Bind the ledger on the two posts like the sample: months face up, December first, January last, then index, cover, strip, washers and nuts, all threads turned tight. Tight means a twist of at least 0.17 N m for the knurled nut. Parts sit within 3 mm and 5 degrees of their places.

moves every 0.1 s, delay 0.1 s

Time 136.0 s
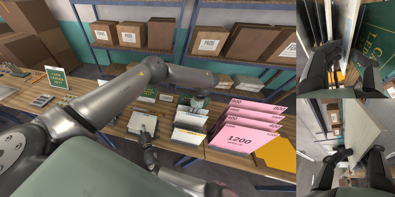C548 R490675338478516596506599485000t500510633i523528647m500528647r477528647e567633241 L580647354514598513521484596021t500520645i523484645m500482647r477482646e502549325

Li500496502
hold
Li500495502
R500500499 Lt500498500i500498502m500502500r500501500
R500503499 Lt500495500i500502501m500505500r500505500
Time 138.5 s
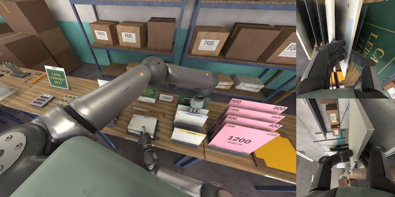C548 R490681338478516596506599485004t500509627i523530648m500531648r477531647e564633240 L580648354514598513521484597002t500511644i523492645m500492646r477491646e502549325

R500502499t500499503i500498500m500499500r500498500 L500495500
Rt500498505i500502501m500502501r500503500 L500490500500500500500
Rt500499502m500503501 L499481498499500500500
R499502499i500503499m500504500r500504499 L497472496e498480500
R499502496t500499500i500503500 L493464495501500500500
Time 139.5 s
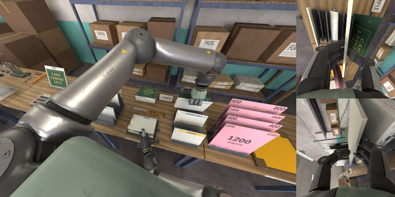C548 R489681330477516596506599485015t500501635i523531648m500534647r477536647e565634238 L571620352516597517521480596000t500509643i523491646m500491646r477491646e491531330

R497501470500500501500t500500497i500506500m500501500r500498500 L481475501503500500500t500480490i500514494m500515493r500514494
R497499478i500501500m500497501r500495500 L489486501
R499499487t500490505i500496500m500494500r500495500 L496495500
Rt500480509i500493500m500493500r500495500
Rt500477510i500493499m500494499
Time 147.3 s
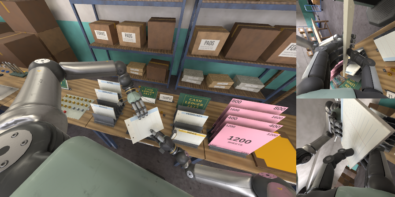C548 R504640312423460550490585552000t500512633i523528648m500528647r477529648e604614246 L491626328544558432476581554002t500511644i523491646m500491647r477492646e401555332

R503505493 L501500497t500501500m500499500r500499500
R503506493 L499495502501500500500t500503500i500497500m500497500r500497500
R502508495498502500500 L494489509502500500500t500507500i500493500m500492500r500493500
R500510499496504500500 L489485517504500500500t500509500r500493500
R495511505493507499500 L481486524508502499500t500508500r500494501e500484499
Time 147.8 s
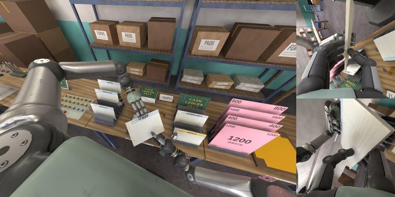C548 R505643309423461551491585551000t500512632i523528648m500528647r477528648e604616243 L490625329544559432476580555009t500514644i523487646m500488647r477488646e401555332

R492511511489510499500 L475489529512503498500t500503500e496478498
R490511515487512500500 L471491532516504498500e495475495
R490511516487513500500 L469493533518505498500i500499500r500499500e495476494
R489511517486513499500e487508502 L468493535519505498500e493481493
R489511517486513499500 L468494534518504498500e492488492
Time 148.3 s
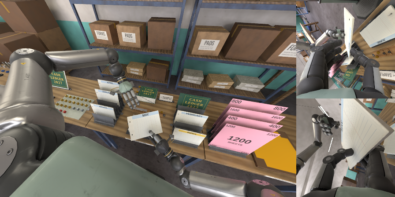C548 R501650317435473571499594535000t500511633i523528648m500528647r477528648e599620241 L476620346543572446483565574021t500520645i523482646m500482647r477482647e397544329

R490511517487513499500 L468494534518504498500
R489511517486513499500 L468494535519505498500
R490511517486513499500 L469495534519505498500
R489510517486513500500 L469494534518504498500
R489511517487513500500 L468495534518504498500
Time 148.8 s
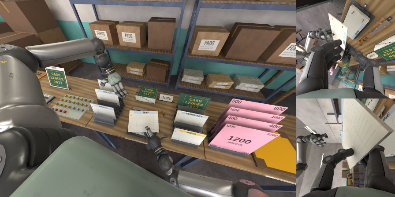C548 R496658327454496589506599508000t500512633i523528648m500528647r477528648e590626241 L458617367543585470492537593021t500520645i523482646m500482647r477482647e391540324

R490511517487513499500 L468496535518504499500
R491512514488511499500 L469499535517505502500
R493512511491508499500 L471501533515505504500
R497512506495505500500 L476503528511504504500
R500511502498503500500 L482503521508503504500
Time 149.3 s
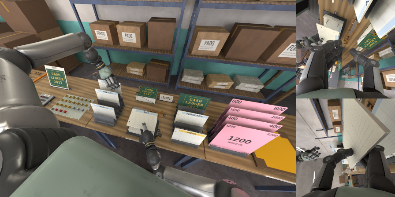C548 R491665336474517595506599485000t500510633i523528648m500528647r477528648e576630242 L441617387541591493501507600021t500520645i523482646m500482647r477482647e389540321

R501508499 L491501510
R500503499 L498499501502500502500
hold
hold
hold
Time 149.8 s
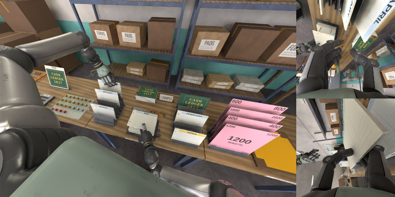C548 R491669337477519595506598482000t500511633i523528648m500528647r477528648e573631242 L436618393537593499504500600021t500520645i523482646m500482647r477482647e389540322

R501499499
hold
hold
L502498497
hold
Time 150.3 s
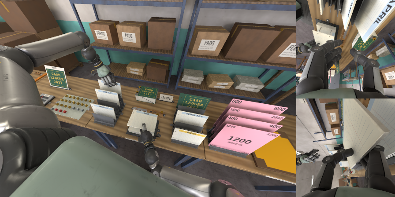C548 R491669337477519595506598482000t500511633i523528648m500528647r477528648e573631241 L436618393537593499504500600021t500520645i523482646m500482647r477482647e390540322

hold
hold
R501501499500500500500 L496499504502501501500
R501503498499500500500 L490501512504502503500
R500504498498499500500 L481503522507503505500
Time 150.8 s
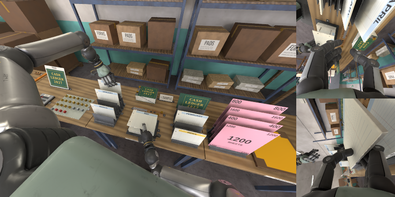C548 R491670338477519595506598482000t500511633i523528648m500528647r477528648e573631242 L435618394536593500504499600021t500520645i523482646m500482647r477482647e390540322

R500504498 L473504530510504507500
R500503499 L469505534512505508500
L470505533512505508500
R500499498 L475506527510504507500
L483506519507503505500
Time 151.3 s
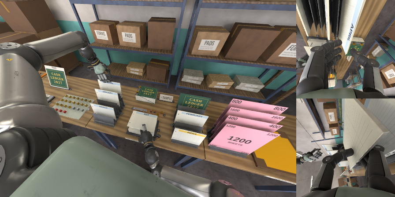C548 R491672337476521595506598480000t500511633i523528648m500528647r477528648e573631241 L421621411526596514513483598021t500520645i523482646m500482647r477482647e395539326

L490505510505502504500
L496503504
hold
hold
hold
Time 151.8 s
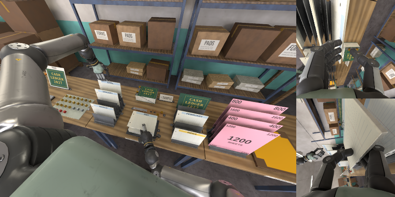C548 R491672337476521595506598480000t500510633i523528648m500528647r477528648e573631241 L415624417521596520518477596021t500520645i523482646m500482647r477482647e397540328

L500504498
R501500499 L500511497
R501502499501501499500 L499517496
R500503499 L499519496
R499503499 L499518496
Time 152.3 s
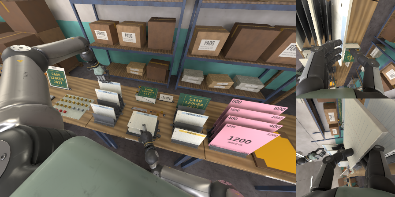C548 R491673337477521595507598480000t500511633i523528648m500528647r477528648e572632241 L415629417521596520518477596021t500520645i523482646m500482647r477482647e397542328

R500503498 L500516495
R501504498 L500509495
R501503498 L501503497
L501500498
L501499498
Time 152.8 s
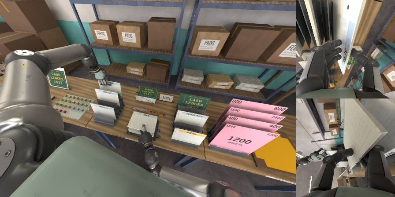C548 R491675337477520595507598481000t500510633i523528648m500528647r477528648e571632241 L415636416521596520517476596021t500520645i523482646m500482647r477482647e396545328

R501499499
hold
R501500499 Li500501500m500502500r500502500
R501503498 Lt500496500i500505500m500505500r500505500
R500507498 Lm500505500
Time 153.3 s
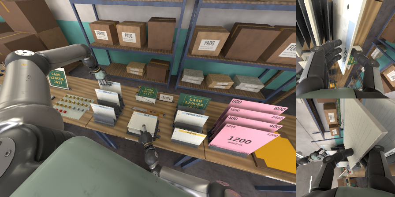C548 R491675337477521595507598481000t500511633i523528648m500528647r477528648e571632241 L415636416521596520517476596020t500520645i523482646m500482647r477482647e396546328

R500509499 Li500505500m500506500r500505500
R500508499501499501500 Lt500496500i500505500m500506500r500505500
R501505499 Lt500496501i500505500m500506500r500505500
Li500505500m500501500r500505500
Lt500496500i500502500m500500499r500501500
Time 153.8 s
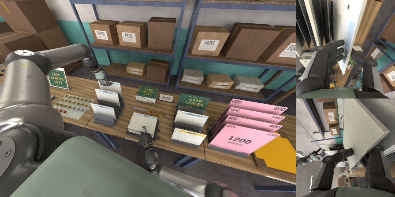C548 R491680337476520595506598481000t500511633i523528648m500528647r477528648e569633240 L415636416521596520517477596009t500515645i523488647m500489647r477489647e396546328

Lt500496498i500502499m500504498r500503499
Lt500486493i500507496m500510496r500508496
Lt500478488i500513494m500515494r500513494
Lt500476487i500514494m500516494r500515493
Lm500515494
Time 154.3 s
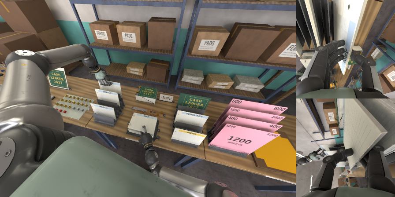C548 R491680337476520595506598481000t500510633i523528648m500528647r477528648e569633240 L415637416521596519517477596004t500512644i523490646m500491646r477491646e396546328

Rt500501497i500497499m500497499r500497499 L501497500t500478488
Rt500500499i500499500m500499500r500499500 L501493500
Rt500499500i500501500m500501500r500501500 L502488500500499500500
R500500499 L503479498499499500500
R500500498t500499500r500501500 L503470496498500499500
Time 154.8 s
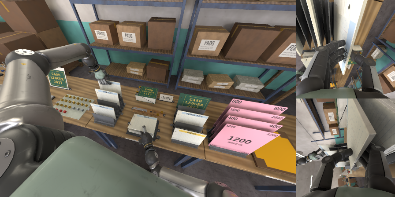C548 R491680337476520595506598481003t500509634i523529648m500529647r477529648e569633240 L415635416521596519517478596003t500512644i523491646m500491646r477491646e397545328

R500500495i500501500m500501500 L505463492
R500500490t500492504i500502499m500502499r500502499 L509460489499500498500
R499500481t500480509i500505499m500506499r500504499e501502495 L517460486499500496500
R498500472t500473510i500509498m500510499r500507499e502503491 L526463485499500496500
R498500466t500472509i500511498m500513499r500507499 L533468486499500496500
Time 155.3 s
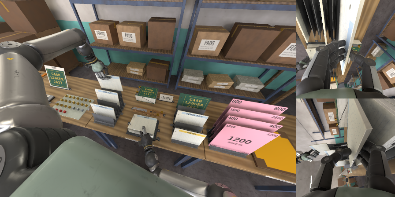C548 R491680334476520595507598481010t500503636i523531648m500530647r477531647e570633239 L419617412524596516517480597001t500511643i523492646m500492647r477491646e395538326

R498501465t500476506i500511498r500504499 L536474488499500496500
R499499472t500487501i500508499m500502500r500501500 L527483490499500497500
R498499480i500501500m500497501r500498500 L517489494t500482491i500513494m500515493
R499499490500501500500i500496501m500495501r500497500 L507496497
R499499496t500499499i500494501m500495500r500497500 L502498498500500499500
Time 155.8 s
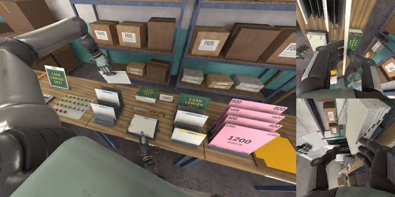C548 R489680319476520595507598481049t500474646i523542646m500540646r477536647e570635232 L433605407529595515515480597000t500509643i523491646m500491647r477491646e394535325

Ri500494501m500496500r500497500
Ri500495500m500496500r500497500
Ri500496500m500497500r500496500
Ri500496500m500497500
Ri500496500m500497500r500496500
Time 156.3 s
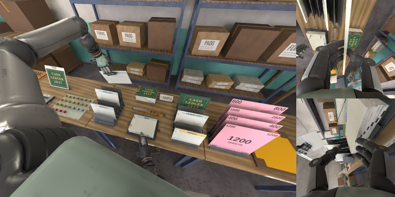C548 R489680318476520595506598481044t500473645i523535646m500534647r477532647e570635231 L434605407530594514515480597000t500509643i523491646m500492647r477492646e394535325

Rm500497500
Ri500497500m500496500r500497500
Ri500497500r500497500
R502498498501499500500i500496500m500496500r500497500 L506498497499500499500
R504497496503497500500 L514497495498499497500
R507494494505495501500i500497500m500497500 L526496492495497495500t500483491i500514493r500514493
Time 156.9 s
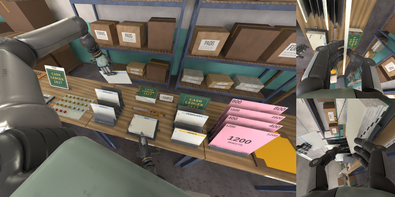C548 R490680318476519595507598482039t500473645i523530647m500529647r477527647e571635231 L435605407530594514515481597000t500509643i523491646m500492647r477492646e394535325

R509492493508493501500i500497500m500497500 L539496489493496492500
R511490492510491501500m500498500 L548495487491496490500
R512489492511491501500 L550495486490496489500
R512489490511490501500 L549496483490496489500
R512489491511490501500 L544499479489495491500
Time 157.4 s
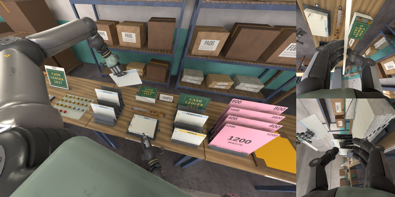C548 R494675315463505593507600497036t500473645i523526647m500526647r477526647e580633232 L456604402544590503506493600000t500509643i523492646m500492647r477492646e399536329

R512488491511490501500 L537502472487495493500
R512488491511490501500 L527507465485496497500e501505502
R512489491512490500500 L520511458483496500500e500504501
R512489492512490501500 L516513454482496502500
R512489492511490501500 L514513453482496503500
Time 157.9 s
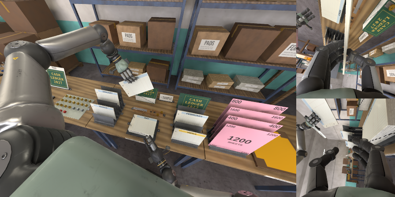C548 R499669310446487583504598519036t500473645i523526647m500526647r477526647e590628234 L474607385552584485497519598000t500509643i523492646m500492647r477492646e399539330

R512488492511490501500 L513514453482496503500
R512488491511490501500 L514515453482496503500t500483492m500516492
R512489491511491501500 L514515453482496502500
R512488492511491501500 L514514453482496502500
R512488493511490501500e505497500 L514514453481497503500
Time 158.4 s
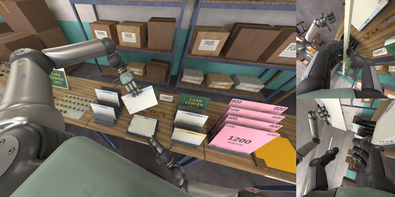C548 R505663306432471568498593538036t500473645i523526647m500526647r477526647e595625236 L481615360549578461488550586000t500509643i523492646m500492647r477492646e398546330

R511489493511490501500 L514515453481497503500
R511490492510491501500 L515515453482496502500
R507492495507494501500 L513514456483496502500
R503496497 L512513459484497502500
R500499498501500500500 L508509471489498501500
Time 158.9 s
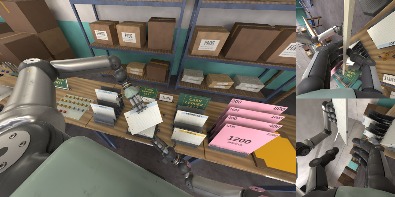C548 R511657303423459550489585552036t500473645i523526647m500526647r477526647e597624236 L489623335549564441479575563000t500509643i523492646m500492647r477492646e397554329

L504503486t500484493i500514493r500515493
L501499497499499500500e501496500
Le501496503
hold
hold
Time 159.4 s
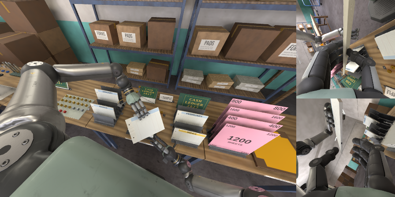C548 R511657303423459549489584553036t500473645i523526647m500526647r477526647e597624237 L491625328550558436477581554000t500509643i523492646m500492647r477492646e396556329

hold
hold
L500499499
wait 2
R500497499
R497491503
R493484508501500501500
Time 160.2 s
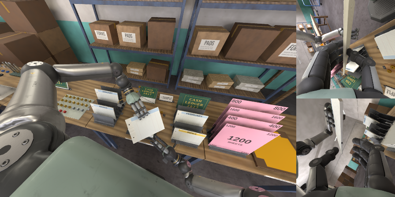C548 R510657303423459549489584553036t500473645i523526647m500526647r477526647e597623237 L491626328550558436477581554000t500509643i523492646m500492647r477492646e396556329

R489475515
R488469519500499501500
R491469517
R495476510
R498485504
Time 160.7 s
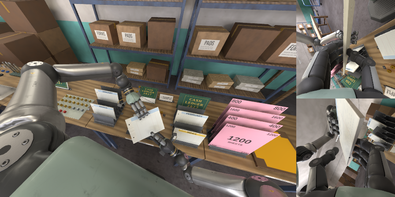C548 R505644311424457549487584553036t500473645i523526647m500526647r477526647e600618245 L491626328550558436477581554000t500509643i523492646m500492647r477492646e397556329

R500493500 Lt500485493i500515492
hold
R500499498
hold
hold
hold
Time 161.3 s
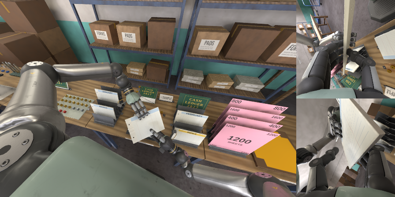C548 R504640312424458549487584553036t500473645i523526647m500526647r477526647e602615246 L491626328550558436477581554000t500510643i523492646m500492647r477492646e396556329

hold
Rt500513501i500499500m500499500r500499500
Rt500523493
Rt500524491
Rt500524488
Rt500520489
Rt500517491
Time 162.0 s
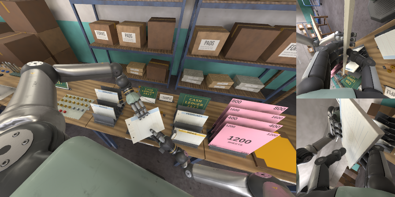C548 R504640312424458549487584553012t500495638i523525646m500525647r477525647e602616246 L491626328550558436477581554000t500510643i523492646m500492647r477492646e396556329

Rt500514492
Rt500511494 Lt500485494m500516491r500515492
Rt500513494i500499500m500498500r500498500
Rt500512496i500497500m500496499r500495499
Rt500512493i500495499m500493498r500492498
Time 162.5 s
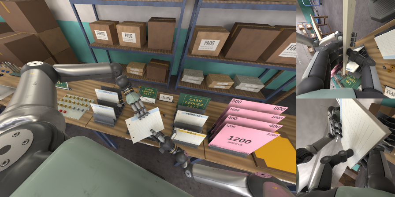C548 R504640312424458549487584553000t500512630i523527647m500527647r477528647e602615246 L491626328550558436477581554000t500510643i523492646m500492646r477492646e396556329

Rt500514487i500490498m500489497r500487497
Rt500509492i500486497m500485497r500485497 Lt500488495i500511494m500512494r500510495
R501500498t500504495i500485496m500485496 L501500497t500496498i500504498m500504498r500503498
R501501497 L501501496t500500499i500499500m500499500r500499500
R502502496 L502503495t500501500
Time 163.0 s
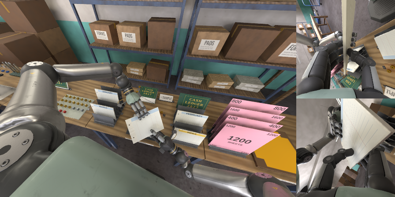C548 R505641312424458549488584553000t500511633i523528647m500528647r477528648e602616246 L491626328550558436477581554001t500511644i523491646m500492646r477492646e396556329

R502503495 L502504495i500499500m500499500r500499500
R503505493 L501501497t500501500r500499500
R503507493 L499496501t500503500i500497500m500497500r500497500
R502509495499502500500 L494490508502501500500t500508500i500493499m500492499r500492500
R499509498496505500500 L488487513504501500500t500509501i500493500m500492500
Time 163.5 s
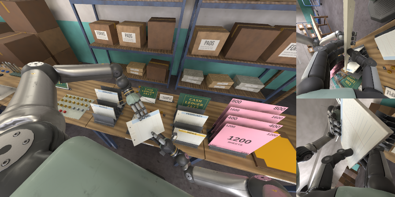C548 R506644310424458549488584553000t500510632i523526647m500526647r477526648e601617244 L491626328550558436477581555006t500514644i523489646m500489647r477490646e396556329

R495510505492508500500 L479492516508502499500t500506501r500494500
R492511511489510499500 L471499516513503499500t500502501r500496501
R490511514487512499500 L465505517516504499500
R489510515486512499500e491505501 L463508516518505499500
R490510516486512499500 L463509515518505499500
